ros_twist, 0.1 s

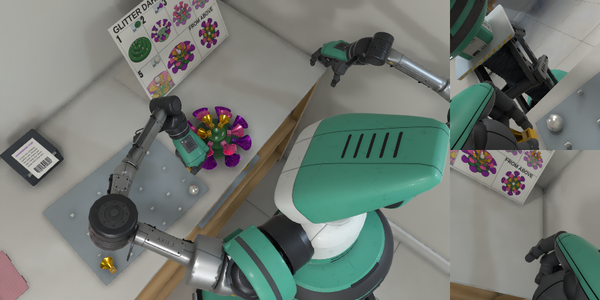R 388 -331 1032, -1 -1 -100, 100 -1 -1, 52, tips 15 1 125, 15 92 126, 6 43 74, -10 40 66, -22 39 59. L 401 134 904, 0 -4 -100, 99 11 0, 2, tips 15 -34 124, 16 -58 125, 6 -45 63, -10 -42 56, -22 -41 51. Camera 27 384 1938, 31 -32 -89, -59 -80 8

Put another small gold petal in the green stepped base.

right_twist: {linear: {x: 0.001, y: 0.000, z: 0.000}, angular: {x: 0.00, y: 0.00, z: 0.00}}
right_gripper: {position: 0.052}
right_thumb: {thumb_x: 0.000, thumb_y: 0.000, thumb_z: 0.000}
right_index: {index_x: 0.000, index_y: 0.000, index_z: 0.000}
right_middle: {middle_x: 0.000, middle_y: 0.000, middle_z: 0.000}
right_ring: {ring_x: 0.000, ring_y: 0.000, ring_z: 0.000}
right_little: {little_x: 0.000, little_y: 0.000, little_z: 0.000}
left_twist: {linear: {x: 0.095, y: -0.255, z: -0.004}, angular: {x: -0.09, y: -0.01, z: -1.55}}
left_gripper: {position: 0.000}
left_thumb: {thumb_x: 0.000, thumb_y: 0.000, thumb_z: 0.000}
left_index: {index_x: 0.000, index_y: 0.000, index_z: 0.000}
left_middle: {middle_x: 0.000, middle_y: 0.000, middle_z: 0.000}
left_ring: {ring_x: 0.000, ring_y: 0.000, ring_z: 0.000}
left_little: {little_x: 0.000, little_y: 0.000, little_z: 0.000}
